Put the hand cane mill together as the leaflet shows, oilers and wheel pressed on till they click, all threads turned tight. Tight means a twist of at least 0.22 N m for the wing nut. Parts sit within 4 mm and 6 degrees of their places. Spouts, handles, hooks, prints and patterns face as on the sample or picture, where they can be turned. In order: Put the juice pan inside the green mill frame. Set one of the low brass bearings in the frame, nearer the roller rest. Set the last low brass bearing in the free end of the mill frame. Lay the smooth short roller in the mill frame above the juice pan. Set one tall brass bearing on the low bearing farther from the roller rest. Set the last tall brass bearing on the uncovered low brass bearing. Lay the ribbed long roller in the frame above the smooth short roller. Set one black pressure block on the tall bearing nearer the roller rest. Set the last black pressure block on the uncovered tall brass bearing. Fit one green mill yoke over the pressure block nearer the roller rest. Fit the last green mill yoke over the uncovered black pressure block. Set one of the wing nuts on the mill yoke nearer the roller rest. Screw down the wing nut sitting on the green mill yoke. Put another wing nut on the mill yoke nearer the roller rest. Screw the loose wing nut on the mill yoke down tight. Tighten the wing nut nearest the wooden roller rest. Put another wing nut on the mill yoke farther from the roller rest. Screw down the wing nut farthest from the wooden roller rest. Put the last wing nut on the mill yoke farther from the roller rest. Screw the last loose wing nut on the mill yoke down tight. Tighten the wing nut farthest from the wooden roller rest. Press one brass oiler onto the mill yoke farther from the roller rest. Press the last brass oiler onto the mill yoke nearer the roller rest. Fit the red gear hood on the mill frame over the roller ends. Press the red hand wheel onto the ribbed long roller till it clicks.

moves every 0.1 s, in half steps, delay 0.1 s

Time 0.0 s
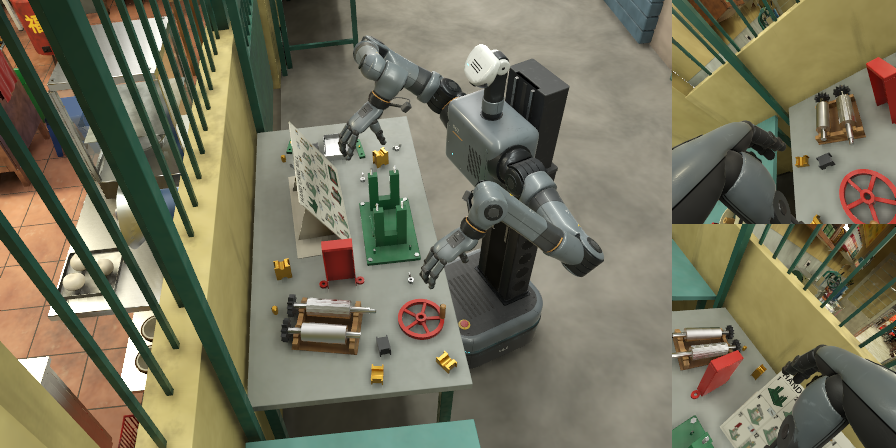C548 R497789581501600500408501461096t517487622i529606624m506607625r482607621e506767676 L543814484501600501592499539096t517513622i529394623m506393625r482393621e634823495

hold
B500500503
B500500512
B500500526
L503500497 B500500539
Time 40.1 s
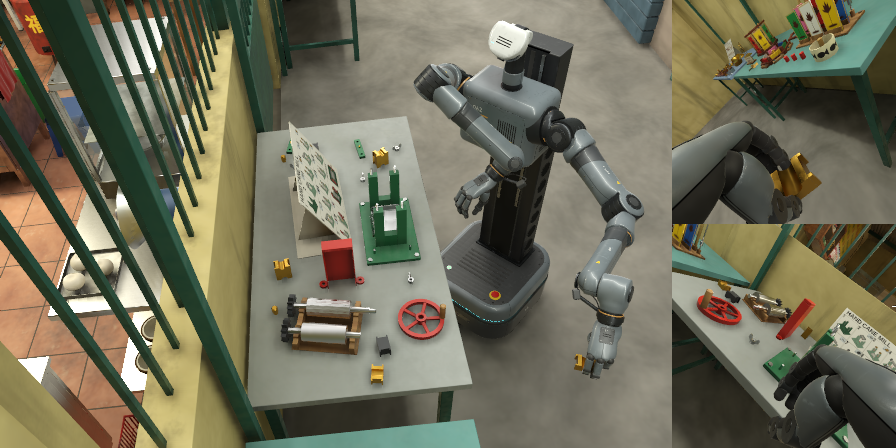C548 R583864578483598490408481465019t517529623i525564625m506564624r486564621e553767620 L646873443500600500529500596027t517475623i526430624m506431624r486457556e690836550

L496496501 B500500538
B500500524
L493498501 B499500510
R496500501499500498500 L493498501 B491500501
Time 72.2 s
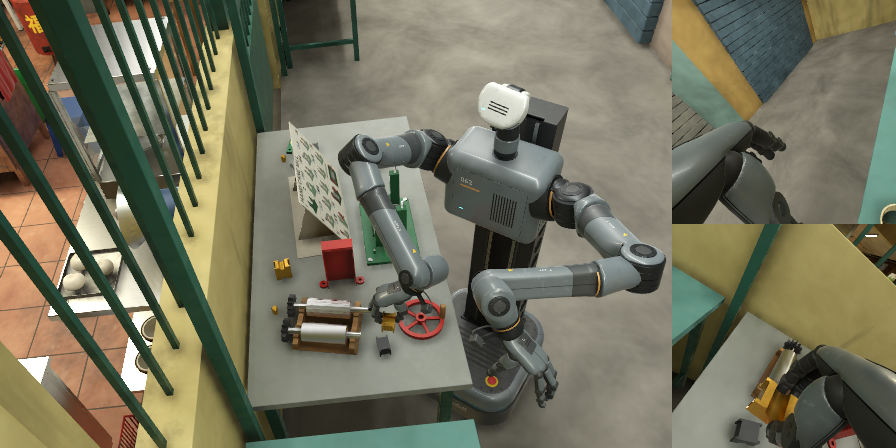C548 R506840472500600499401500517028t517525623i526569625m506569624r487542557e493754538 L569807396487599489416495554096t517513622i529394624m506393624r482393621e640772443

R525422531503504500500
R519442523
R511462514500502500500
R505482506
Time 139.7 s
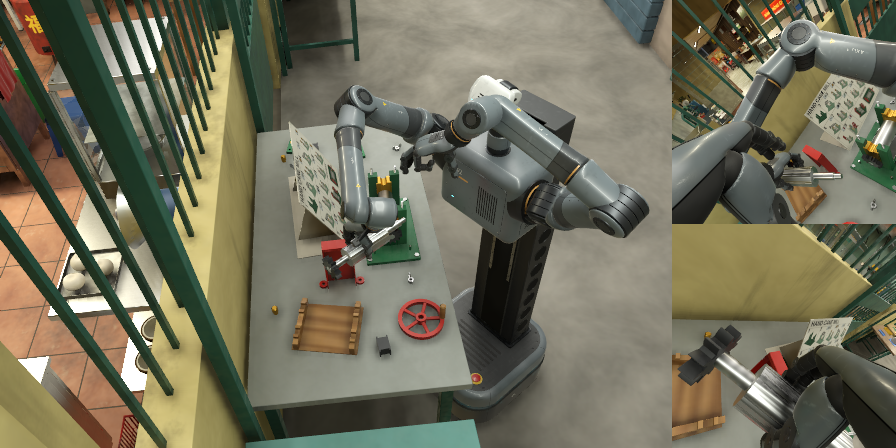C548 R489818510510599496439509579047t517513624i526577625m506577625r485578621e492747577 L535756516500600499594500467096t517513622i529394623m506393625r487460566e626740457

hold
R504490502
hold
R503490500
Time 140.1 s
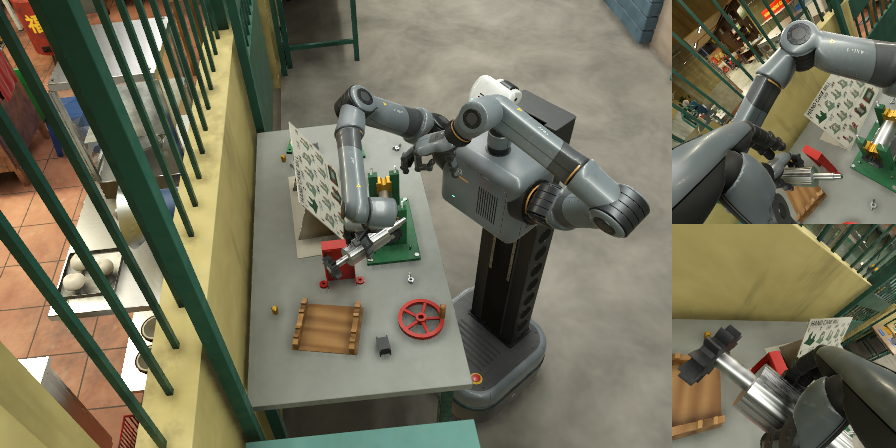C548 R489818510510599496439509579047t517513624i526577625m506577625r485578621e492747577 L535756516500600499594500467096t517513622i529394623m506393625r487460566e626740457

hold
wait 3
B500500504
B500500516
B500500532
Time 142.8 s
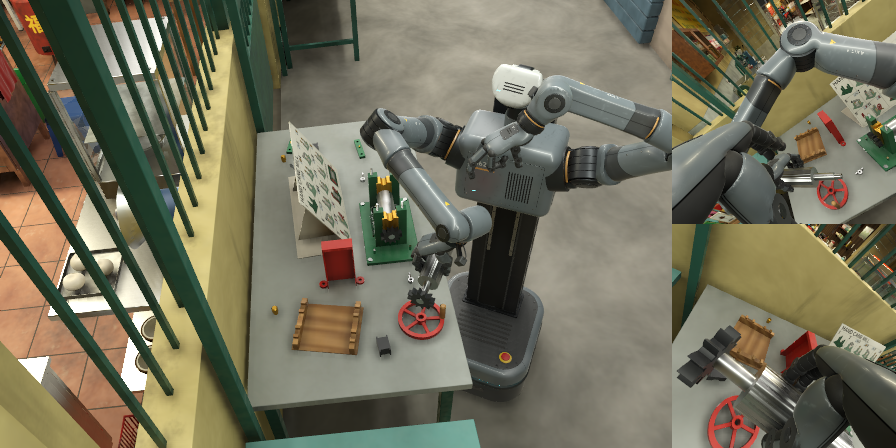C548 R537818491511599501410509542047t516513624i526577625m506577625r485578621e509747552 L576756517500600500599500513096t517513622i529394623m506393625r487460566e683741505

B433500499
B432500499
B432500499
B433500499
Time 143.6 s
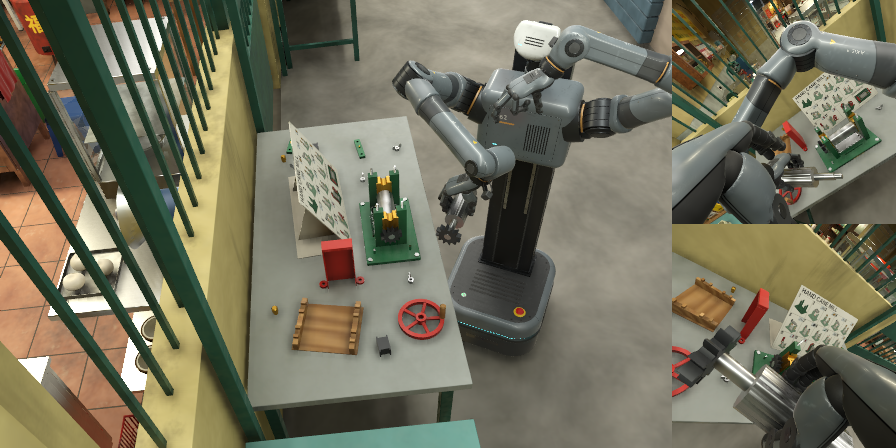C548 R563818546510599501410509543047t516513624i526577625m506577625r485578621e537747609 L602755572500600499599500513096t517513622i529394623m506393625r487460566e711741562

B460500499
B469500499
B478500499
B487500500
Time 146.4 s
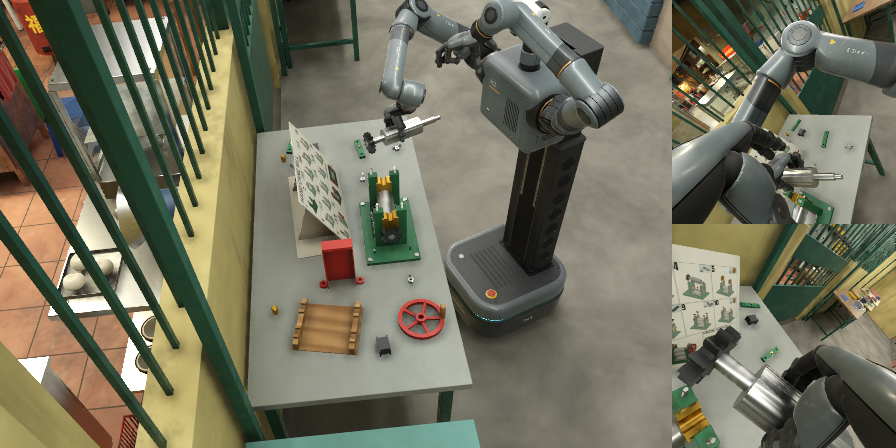C548 R521817628508599493458509590047t517513624i526577625m506577625r485578621e534747689 L568755623499600499585501447096t517513622i529394623m506393625r487460566e641741544

R491498489500498497500 B554503553
B556503552
L509498498 B551502546
B542501538
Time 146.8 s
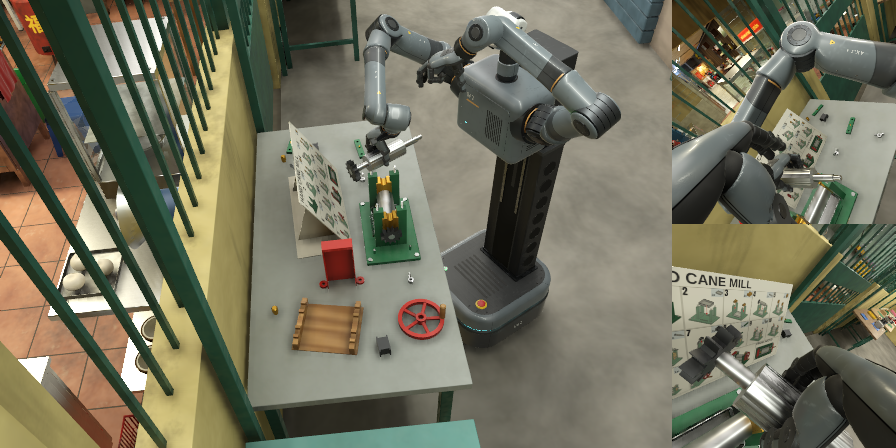C548 R505819596510599495444510582047t519514624i526577625m506577625r485577621e510747661 L551756599500600500592500461096t517513622i529394623m506393625r487460566e638741534

R508486509 B530501527
L509496511 B515500515
R506488511t504550481m500482494r500493499
L510496512
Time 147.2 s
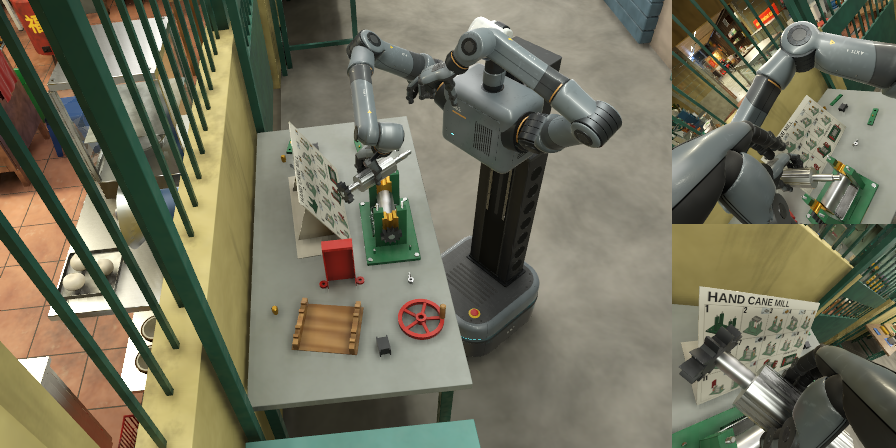C548 R499819582511599496438509578047t519514624i526577625m506577625r485577621e502747650 L546756588500600500595500467096t517513622i529394623m506393625r487460566e638741531

L509496511
hold
hold
hold
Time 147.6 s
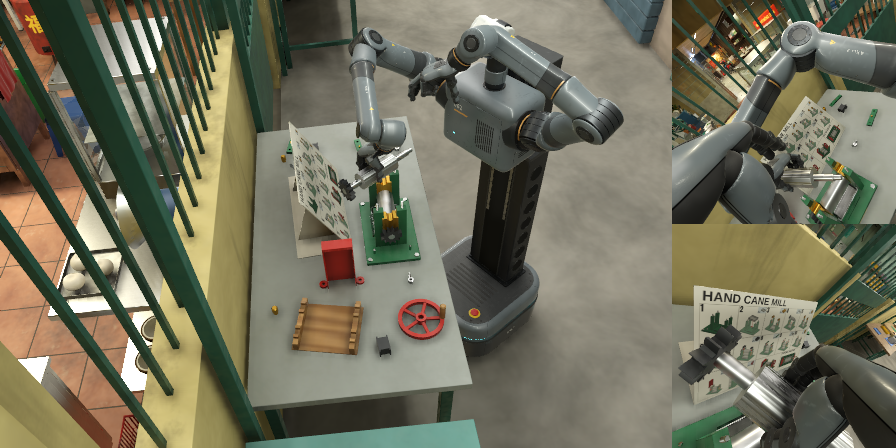C548 R501818584510599496438510578047t518514624i526577625m506577625r485578621e503747651 L547755590499600499594500467096t517513622i529394623m506393625r487460566e637741531

hold
hold
hold
hold
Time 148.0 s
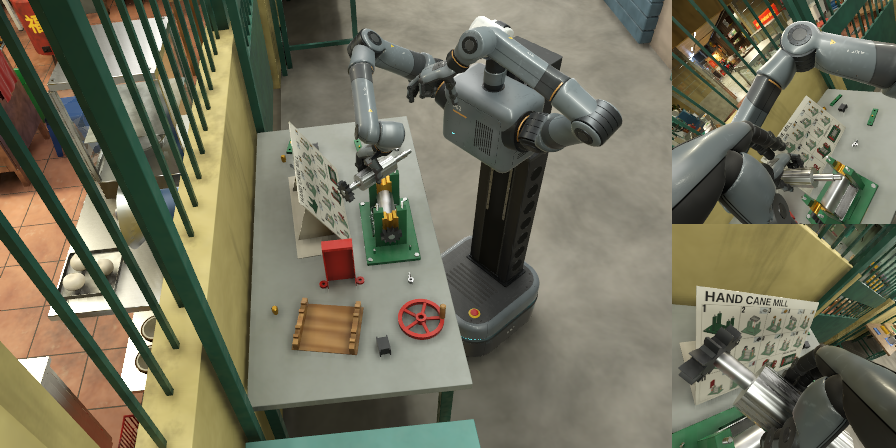C548 R500818584510599496438510578047t518514624i526577625m506577625r485578621e503747651 L546756590500600500594500467096t517513622i529394623m506393625r487460566e637741531

hold
hold
hold
Rt503550481
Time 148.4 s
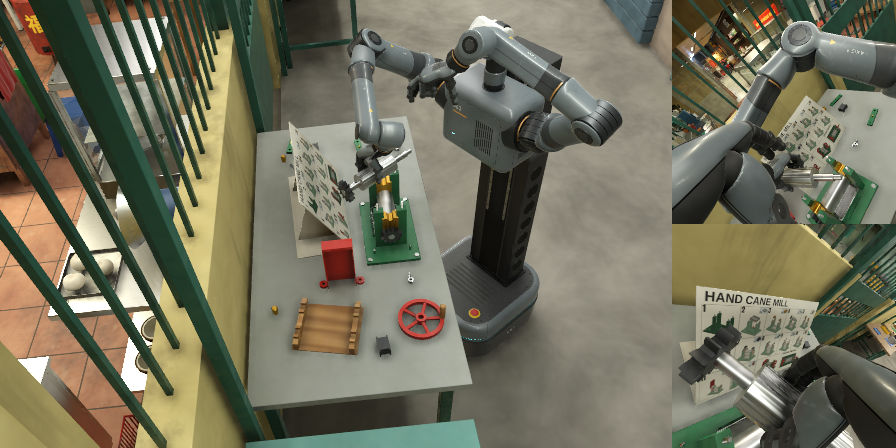C548 R500818584510599496438510578047t518514624i526577625m506577625r485578621e503747651 L546756590500600500594500467096t517513622i529394623m506393625r487460566e637741531

hold
hold
hold
hold
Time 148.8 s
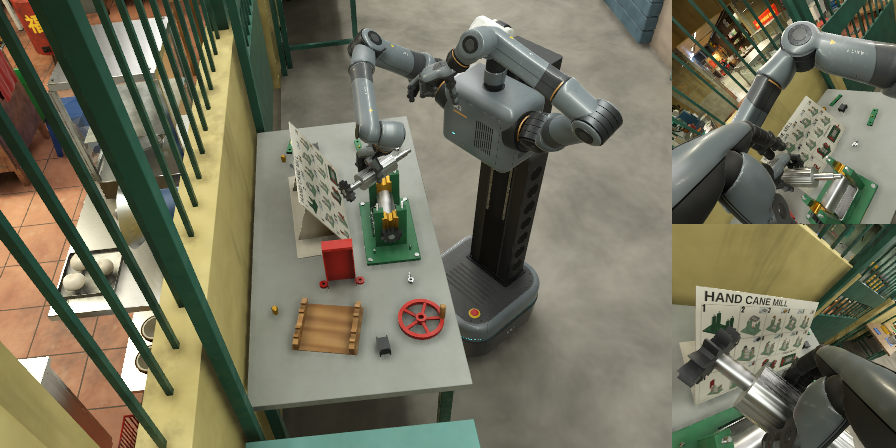C548 R500818584510599496438510578047t516514623i526577625m506577625r485578621e503747651 L546756590500600500594500467096t517513622i529394623m506393625r487460566e637741531

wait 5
B500500498
B500500489
B500500475
B500500458
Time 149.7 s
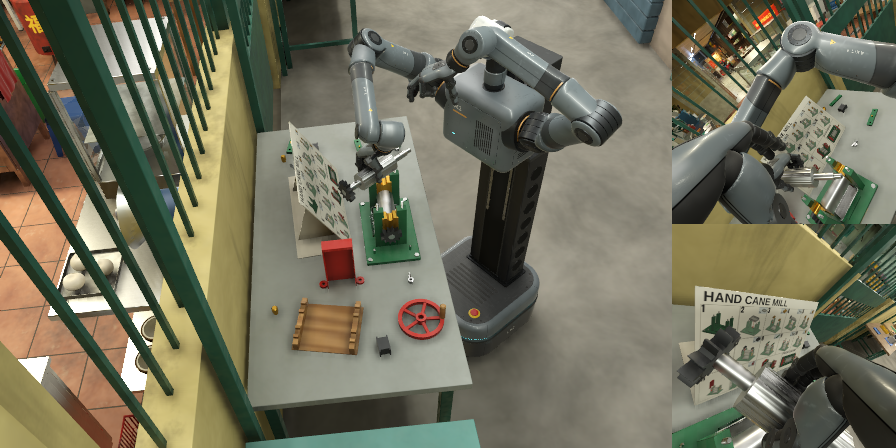C548 R500818585510599496440509579047t516514623i526577625m506577625r485578621e503747654 L546756591499600500594500465096t517513622i529394623m506393625r487460566e634741530

R498492507 B500500445
L498500507 B500500436
B500500431
R503490503 B500500429
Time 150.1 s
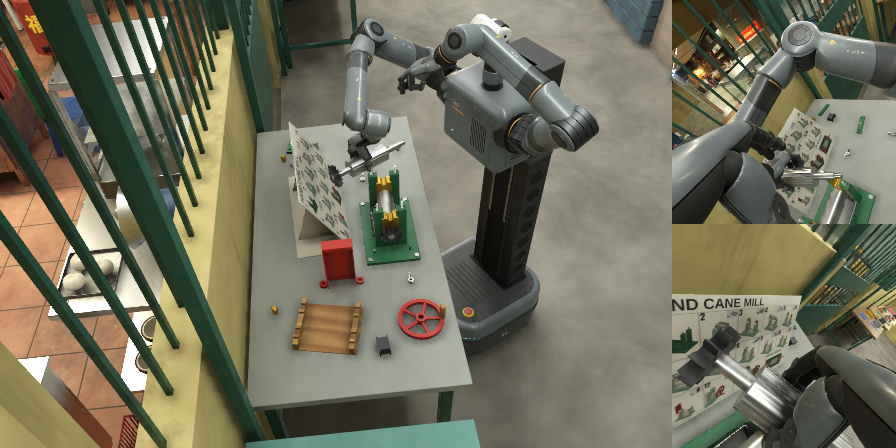C548 R493818602509599494452509587047t516514623i526577625m506577625r485578621e506747668 L539756600500600500588500452096t517513622i529394623m506393625r487460566e620741528

L506498501 B500500429
B500500434
B500500442
B500500454
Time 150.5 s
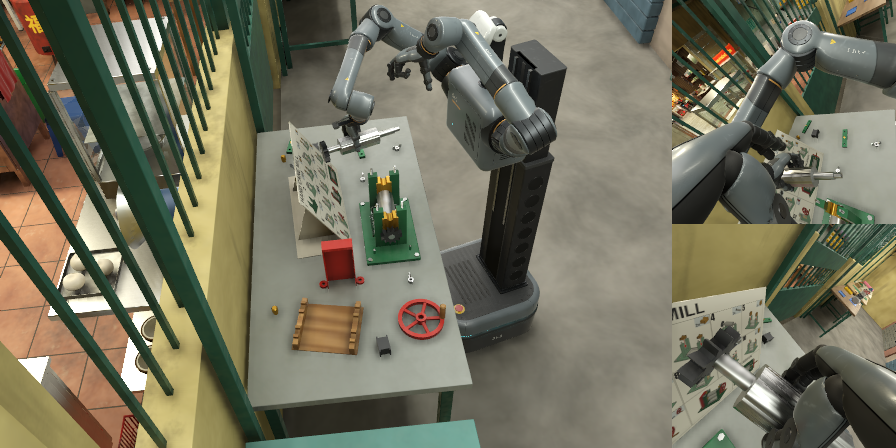C548 R487818627508599492471510595047t516514623i526577625m506577625r485578621e514747689 L533756616500600500576500435096t517513622i529394623m506393625r487460566e596741528

B500500468
R505490496 L506498495 B500500483
R505490493 B495500495
B483500497
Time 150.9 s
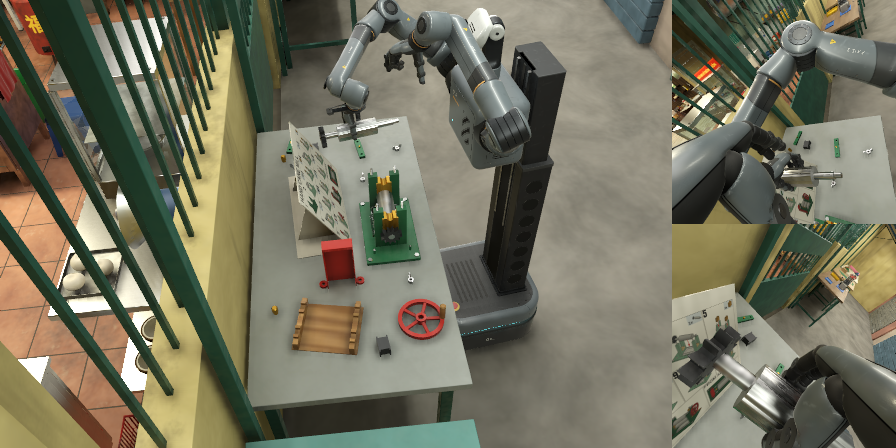C548 R487818641507599491482510598047t516514623i526577625m506577625r485578621e521747699 L531756624500600500569500427096t517513622i529394623m506393625r487460566e585741530

B468500492
Rt506550481r500492498 B459500487
B460501485
B470500489
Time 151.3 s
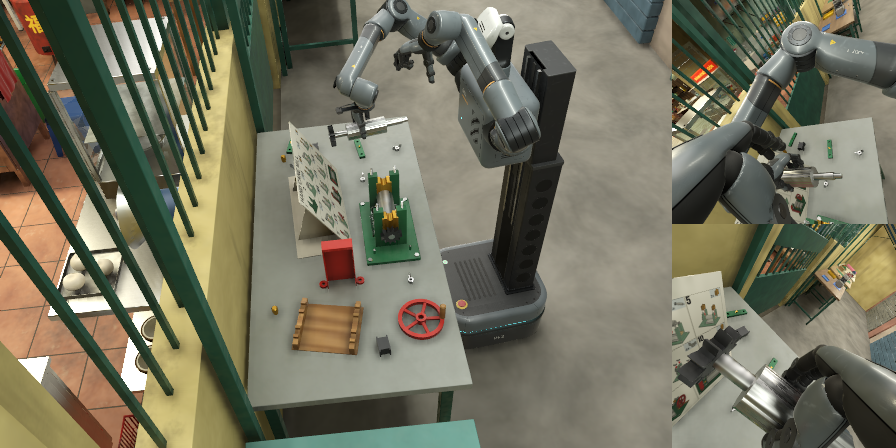C548 R501818644507599492483509598047t517514623i526577625m506577625r485578621e537747703 L544756627500600500567500426096t517513622i529394623m506393625r487460566e597741533

B486500495
hold
hold
hold
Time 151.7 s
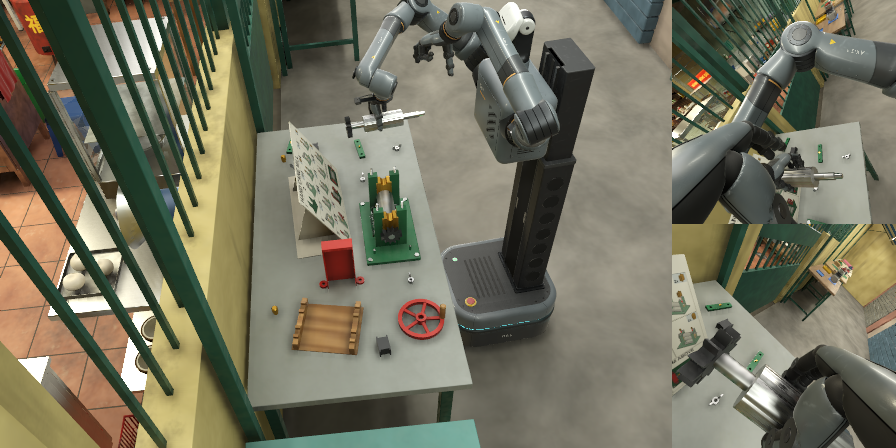C548 R507818648507599491485510598047t517514624i526577625m506577625r485578621e542747705 L550756630499600500566500425096t517513622i529394623m506393625r487460566e600741534

hold
hold
hold
hold
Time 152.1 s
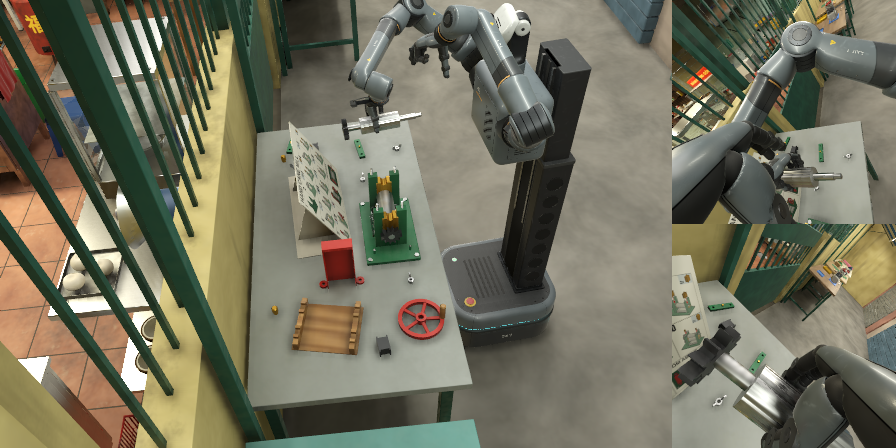C548 R507818648507599491485510598047t517514624i526577625m506577625r485578621e541747705 L551755630499600500566500425096t517513622i529394623m506393625r487460566e600741534

hold
hold
hold
hold
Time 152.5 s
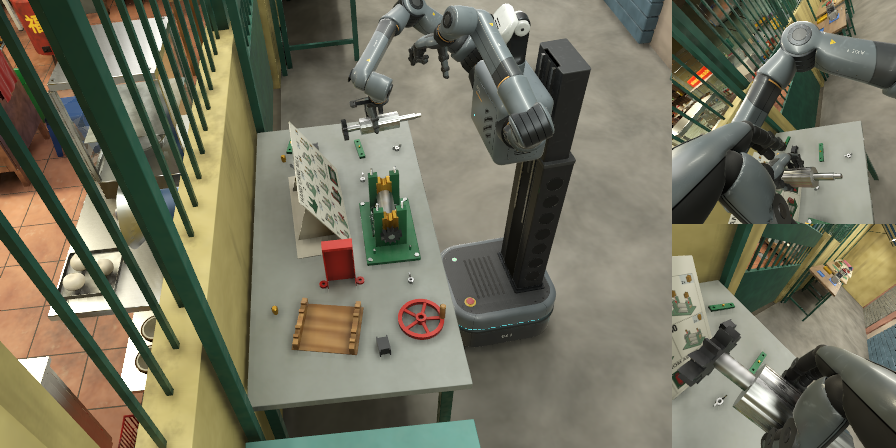C548 R506818647507599491485510598047t517514624i526577625m506577625r485578621e541747704 L549756630500600500566500425096t517513622i529394623m506393625r487460566e600741534

hold
hold
hold
hold
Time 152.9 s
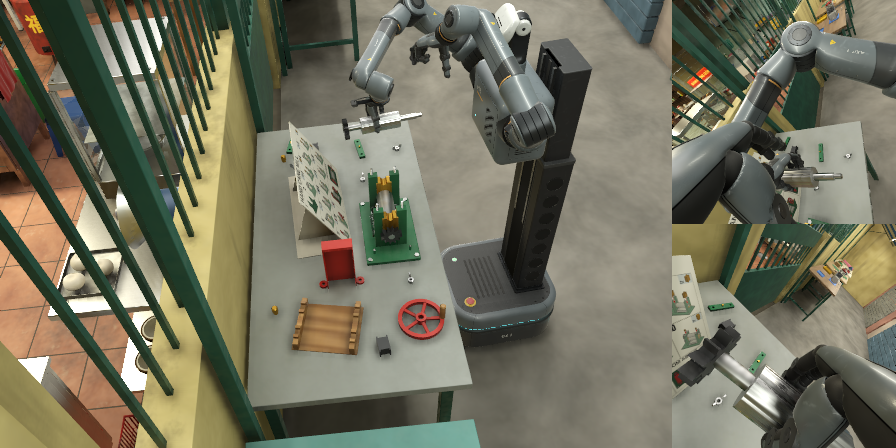C548 R507818647507599491485510598047t517514624i526577625m506577625r485578621e541747704 L550756630499600500566500425096t517513622i529394623m506393625r487460566e600741534

hold
hold
hold
hold
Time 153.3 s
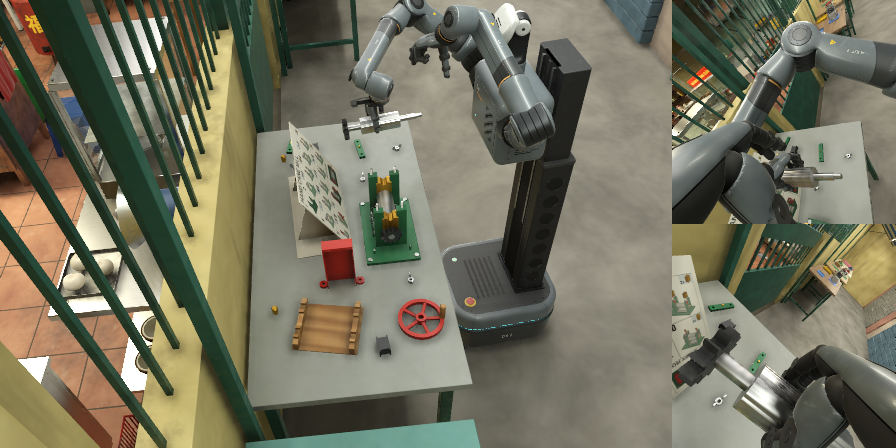C548 R506818647507599491485510598047t517514624i526577625m506577625r485578621e541747704 L550756630499600500566500425096t517513622i529394623m506393625r487460566e600741534

hold
hold
hold
hold
hold
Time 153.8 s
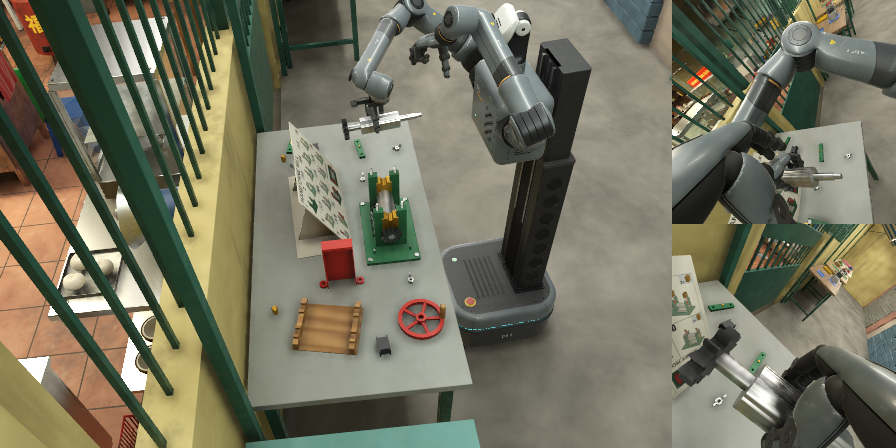C548 R506818647507599491485510598047t517514624i526577625m506577625r485578621e541747704 L550756630499600500566500425096t517513622i529394623m506393625r487460566e600741534

hold
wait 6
L504498486t500491502i500503501m500503500
L506498469500498500500t500485502i499508501m500509500
L508500444500496500500t500483501i499511501m500512500
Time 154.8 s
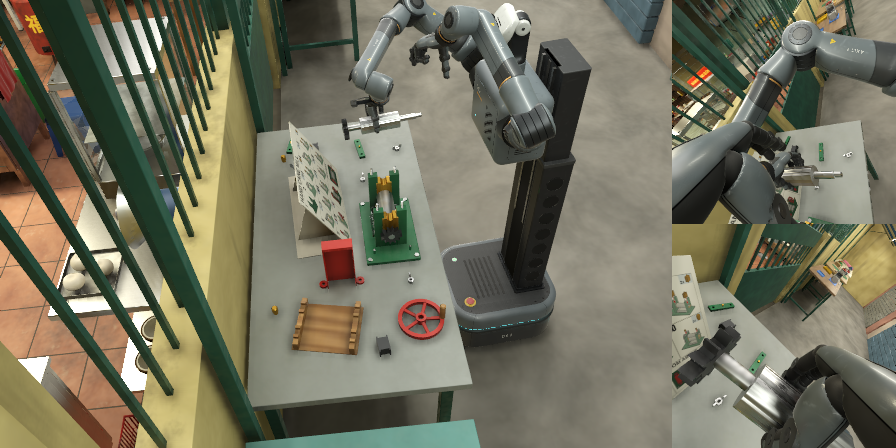C548 R506818648507599491485510598047t517514624i526577625m506577625r485578621e541747705 L550755627499600500566500425091t517505624i529398625m506397625r487460566e601742532

L506502422500494500500t500488500i499513500m500512500
L502504405500490500500t500490500i499512500m500512500
R503490497 L498506396500486500500t500493500i499512500m500512500
R508488494500496500500 L491510394498486501500t500493500i500501500m500508500
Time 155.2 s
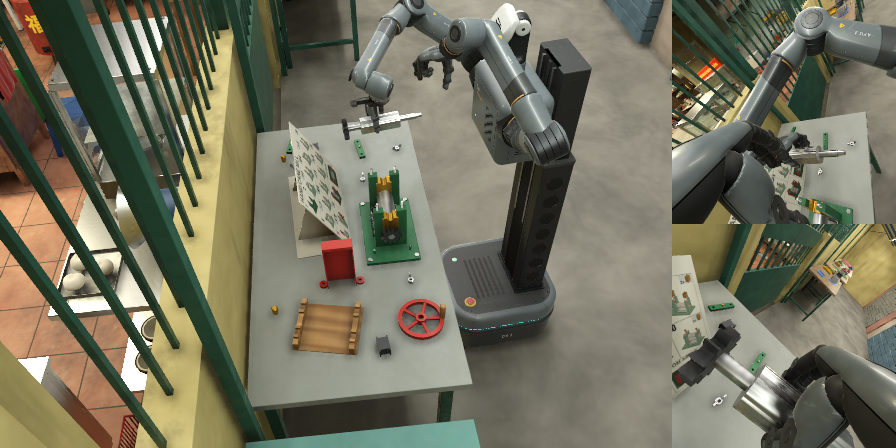C548 R506818647507599491485510598047t517514624i526577625m506577625r485578621e541747704 L550757607499600501572501430060t517490624i527414625m506413625r487460566e610752524

R513484487500490500500 L486516395497486500500t500487499i500502500m500501500r500500499
R520480474499482498500 L482522399499484498500t500499500i500502500m500502500r500500501
R524476463499474498500 L480528400500484500500t500502500i500505500m500504500r500500501
R528474452497468500500 L476534401498486501500t500502500i500501500m500501500
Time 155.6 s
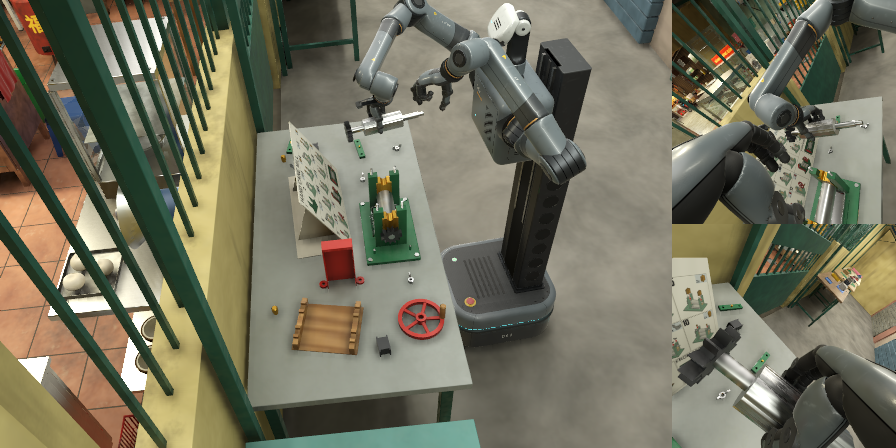C548 R509816643508599491475510596047t517514624i526577625m506577625r485578621e542746703 L546761588500600500578500438051t517483623i527416625m506416625r487460567e618760520

R528472443496466498500 L474538402498486501500t501486498i500506500m500506499r500500498
R526474440496464498500 L474542408498484501500t500501500i500502500m500502500r500500499
R520476439496464498500 L471546410499484498500
R516480438496466498500 L469552414499486498500r500500501e523528497
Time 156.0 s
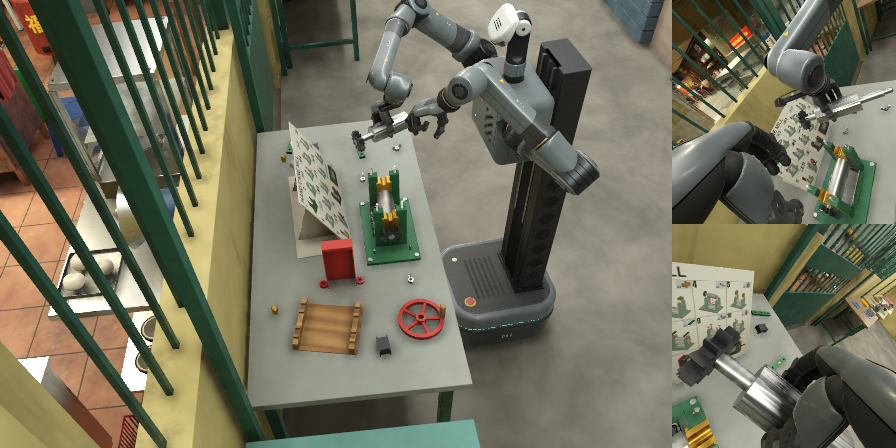C548 R515813631511599492451513586047t517514624i526577625m506577625r485578621e542745698 L540770567499600500585501447043t517481623i527420625m506421624r487460566e626768518

R512484436496464498500t505550481m500481494r500493499e504494461 L470556416498484501500
R509488436497464500500 L470558419498484501500
R508490434497464500500 L471562420498486501500
R504496435496464498500 L471564423498486501500
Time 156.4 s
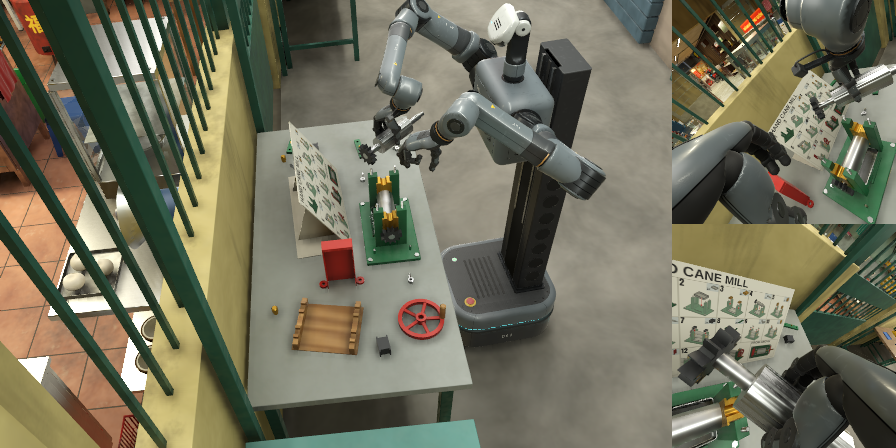C548 R517811615515599493427515567047t517514624i526577625m506577625r485578621e542744687 L532784546500600500591500458050t517486624i527420625m506420625r487460567e632774518

R499502436496464498500 L470566426498484501500
R495510440497464500500 L470570429498484501500
R493518444496464498500 L470572432498486501500
R491526451496466498500 L470574432500484500500
